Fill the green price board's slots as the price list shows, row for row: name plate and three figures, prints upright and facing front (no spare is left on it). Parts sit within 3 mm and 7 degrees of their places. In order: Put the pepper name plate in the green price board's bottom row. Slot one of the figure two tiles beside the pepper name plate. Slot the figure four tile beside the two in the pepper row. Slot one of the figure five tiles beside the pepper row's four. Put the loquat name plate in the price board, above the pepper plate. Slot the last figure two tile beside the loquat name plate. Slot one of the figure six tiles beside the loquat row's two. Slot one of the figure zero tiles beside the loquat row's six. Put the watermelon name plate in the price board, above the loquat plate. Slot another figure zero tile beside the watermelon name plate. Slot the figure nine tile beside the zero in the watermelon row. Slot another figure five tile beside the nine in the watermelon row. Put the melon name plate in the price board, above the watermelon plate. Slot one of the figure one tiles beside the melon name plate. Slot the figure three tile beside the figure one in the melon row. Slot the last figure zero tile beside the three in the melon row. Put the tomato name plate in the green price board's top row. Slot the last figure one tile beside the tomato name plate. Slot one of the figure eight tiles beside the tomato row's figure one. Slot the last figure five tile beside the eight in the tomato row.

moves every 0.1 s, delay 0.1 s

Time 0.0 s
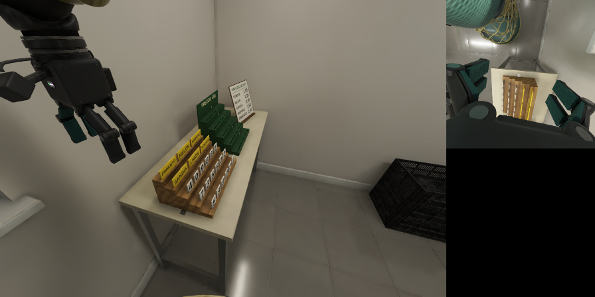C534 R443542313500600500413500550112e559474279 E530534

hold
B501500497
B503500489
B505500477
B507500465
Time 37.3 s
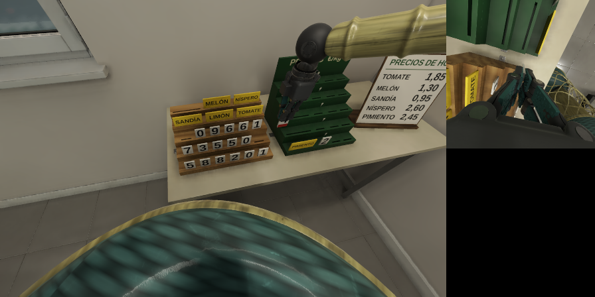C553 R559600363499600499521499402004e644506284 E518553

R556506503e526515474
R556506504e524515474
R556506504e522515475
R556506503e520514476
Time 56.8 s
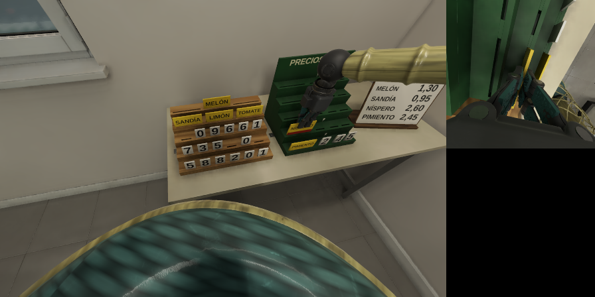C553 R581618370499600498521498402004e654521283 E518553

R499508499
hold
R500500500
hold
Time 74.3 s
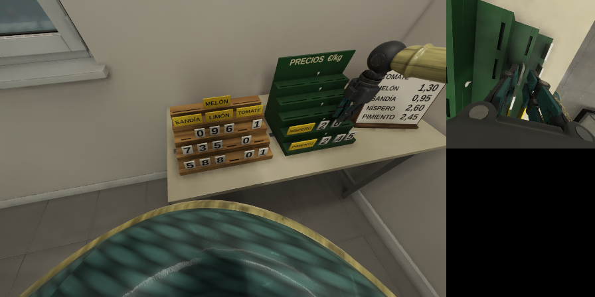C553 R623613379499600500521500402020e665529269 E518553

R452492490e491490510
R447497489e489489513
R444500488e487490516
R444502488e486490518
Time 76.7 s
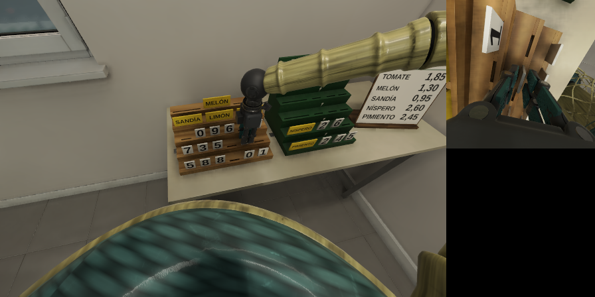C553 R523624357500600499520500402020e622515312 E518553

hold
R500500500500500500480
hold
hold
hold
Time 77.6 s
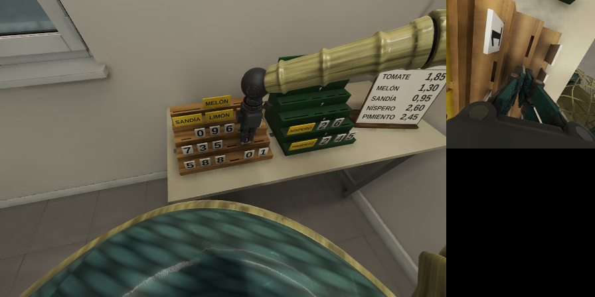C553 R523622357500600499520500402004e623514311 E518553

R508475499
R523475499e521493479
R537480499e532500473
R548486500e536503469
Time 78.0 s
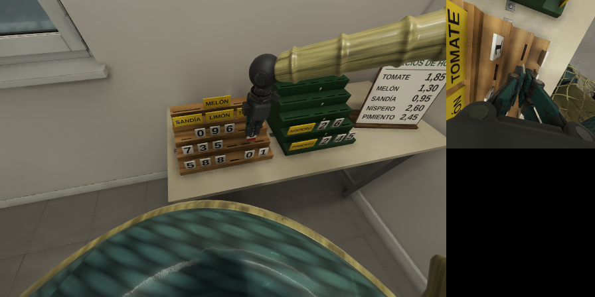C553 R530613357500600500520500402004e627511306 E518553

R552490502e536504467
R552491503e534506468
R552492505e531507469
R553493507e528508470
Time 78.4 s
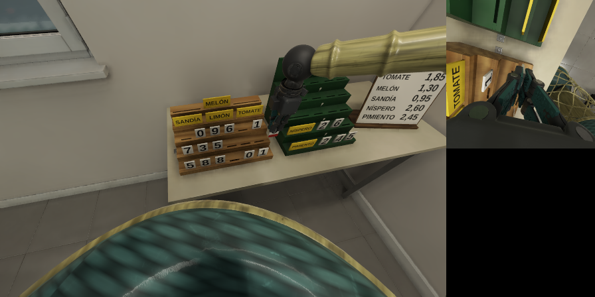C553 R552608358499600500521500402004e643513291 E518553

R553493508e525509471
R553493509e523509472
R552493510e520508474
R552493511e517508477
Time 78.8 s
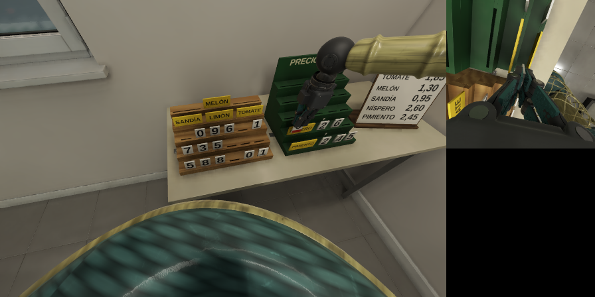C553 R575605361499600499521500402004e655517278 E518553

R552492512e515509479
R552492513e513509482
R551493514500500499500e511508485
R551493515e509507488
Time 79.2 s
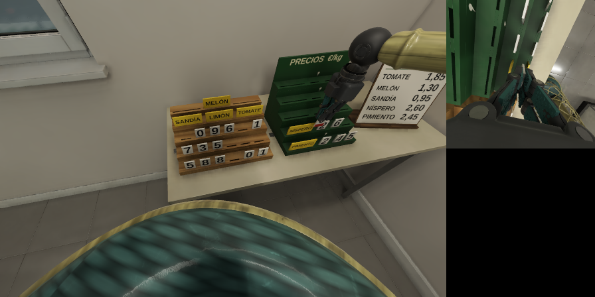C553 R600602367499600499521499402004e663522267 E518553

R550493516e507507491
R550493518e505507495
R549495519e504507498
R547501520500500499500e502507502
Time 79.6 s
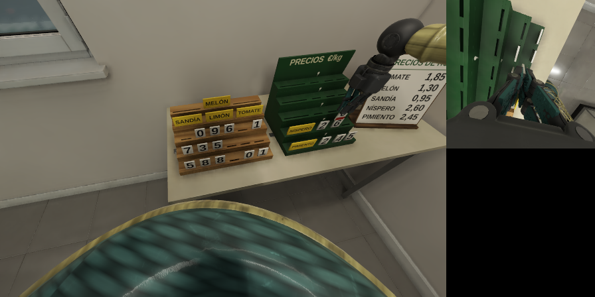C553 R619599373499600499521499402004e665525264 E518553

R543509520e501509506
R533521517e501512508
R521529512e501512508
R510530507e501512507
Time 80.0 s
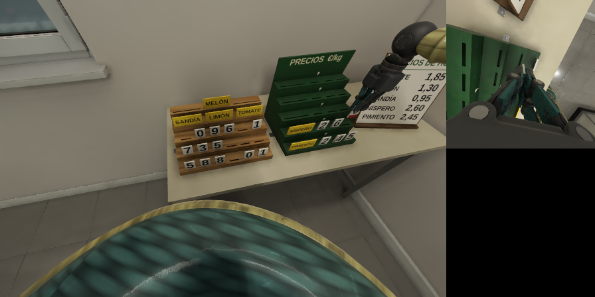C553 R636605381499600498521499402004e666529265 E518553

R502524503e501509505
R499517501e501507503
R499510500
hold
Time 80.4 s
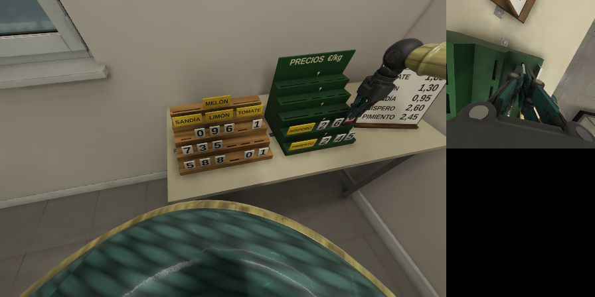C553 R638614382500600499521499402004e667533268 E518553

hold
hold
R499500500
R499502500
R499505500
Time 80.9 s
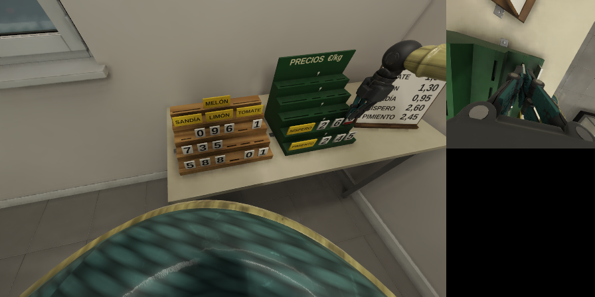C553 R638615382500600499521499402004e667533268 E518553

R500507500
R500510500
R499512500
R499508500
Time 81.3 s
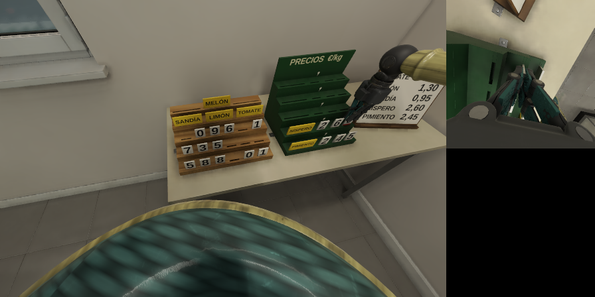C553 R638619382500600499521499402004e667534268 E518553

hold
R500500500501500500500
hold
hold
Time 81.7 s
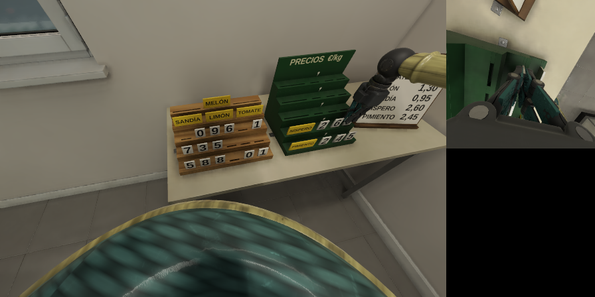C553 R638620382500600500521500402004e667535269 E518553

R499500500500500500514
hold
hold
hold
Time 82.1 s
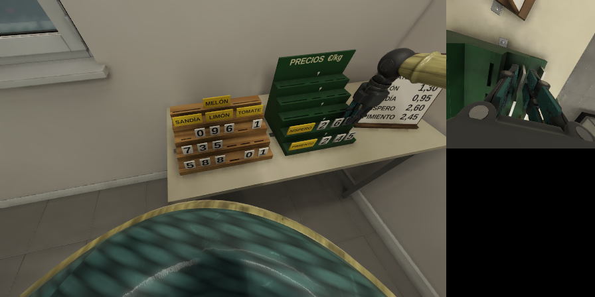C553 R638620382499600500521500402020e667535268 E518553

R500498500
R500494500
R499488500
R497478500e499494498
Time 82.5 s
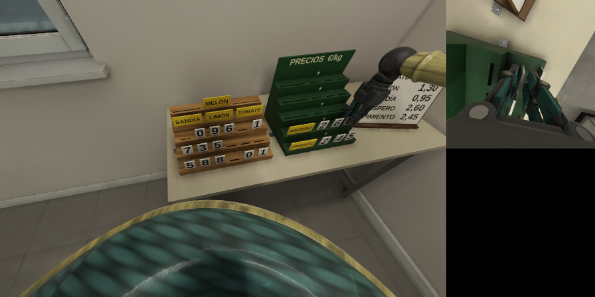C553 R638619382499600500521500402020e667534268 E518553

R494470500e498491498
R482469499e496487500
R466473498e493485504
R453481497e490486510
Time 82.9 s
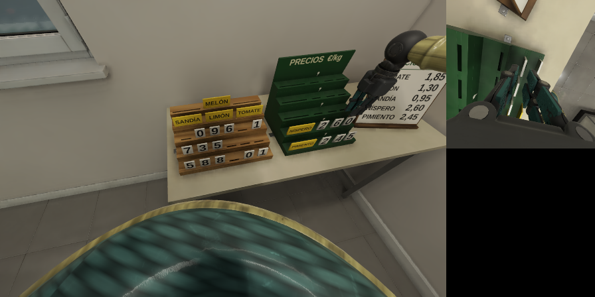C553 R632607382499600500521500402020e666531267 E518553

R447489496e488487513
R444494496e487488516
R443496497e486489518
R443496497e484489520
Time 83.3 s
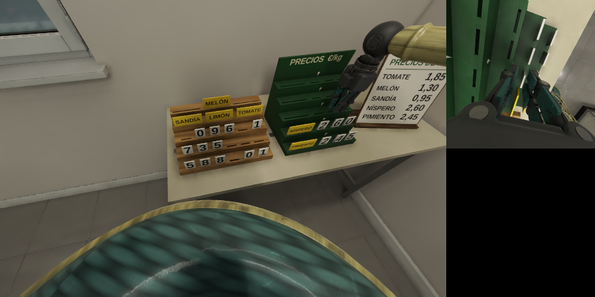C553 R607603380500600500521500402020e660523274 E518553

R444497496e483489520
R444497496e482489521
R443497496e480488522
R443497497e478489524
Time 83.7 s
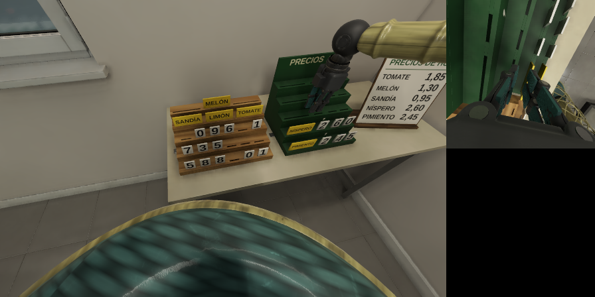C553 R586602379500600500521500402020e654520281 E518553

R443497497e476489524
R444497497e474489524
R444497496e473490524
R444497496e471490525
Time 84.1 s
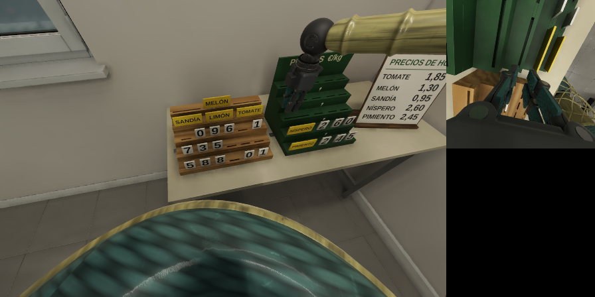C553 R561600377500600500521500402020e644514291 E518553

R443497496e469490525
R443497497e467491525
R444497496e466492524
R444498496e464492524
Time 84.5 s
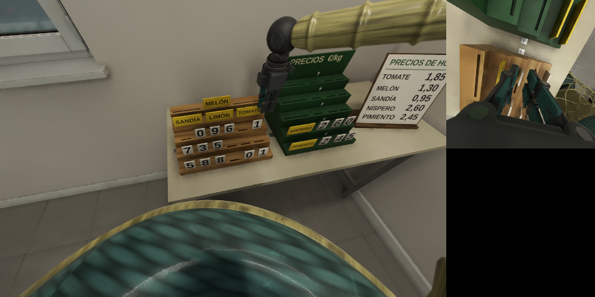C553 R537599376500600499521499402020e630510302 E518553

R444497497e463493523
R444497497e461493522
R444497496e460495521
R443497496e458495520
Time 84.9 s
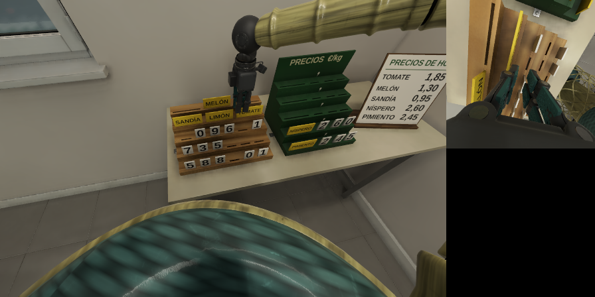C553 R513598374500600499521499402020e613506312 E518553

R444498496e457496518
R444498496e456496517
R444498497e456498516
R444499497e455500515
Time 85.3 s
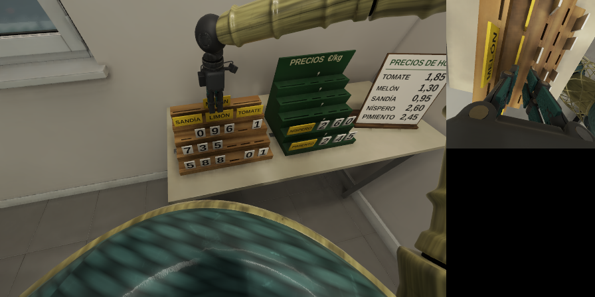C553 R488597372500600499521499402020e594504321 E518553

R446502496e456502513
R454507497e461504511
R463513497e468507510
R479521498e481510509
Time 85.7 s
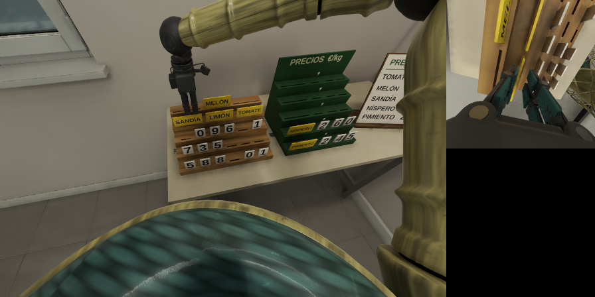C553 R467599371500600499521499402020e575505327 E518553

R492525500e492511508
R500520501
R501512500
R500506499
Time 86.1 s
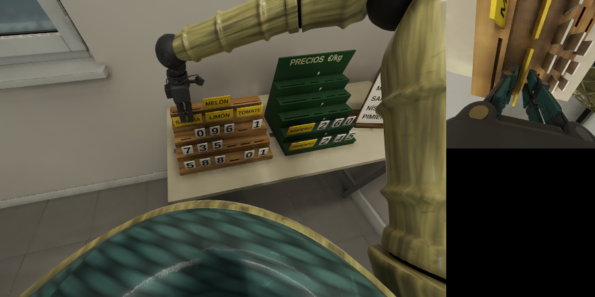C553 R463608371500600499521499402020e569509330 E518553

hold
hold
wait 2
R500499500500500500480
hold
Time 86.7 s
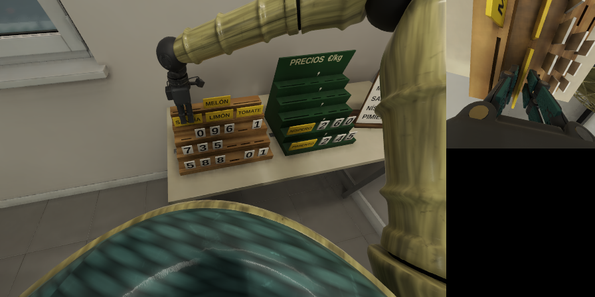C553 R463609371500600499521500402020e569509330 E518553

hold
hold
hold
R500496500
R500489500
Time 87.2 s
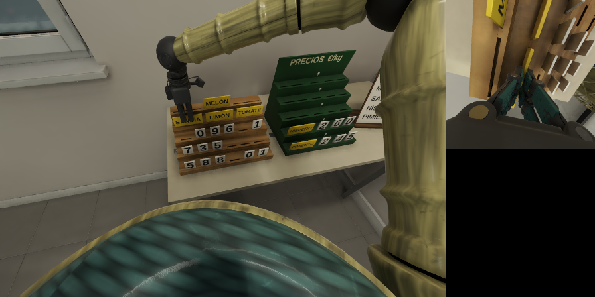C553 R463609371500600499521500402004e569509330 E518553

R501479500
R502470500e506489493
R506461501e511486490
R513456501e515484487
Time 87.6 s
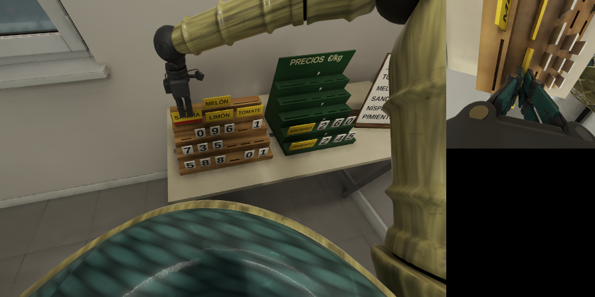C553 R464601371500600500521500402004e570506328 E518553

R525462502e525486486
R538473504e534490486
R548487505e540496487
R552498505e543501487
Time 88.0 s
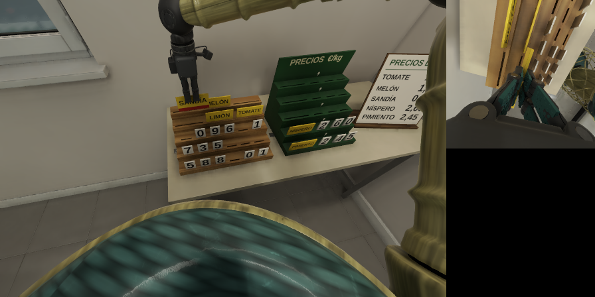C553 R474585372499600500521500402004e581500322 E518553

R553504505e542505488
R553506505e542506487
R553507505e540507486
R553507505e539507485
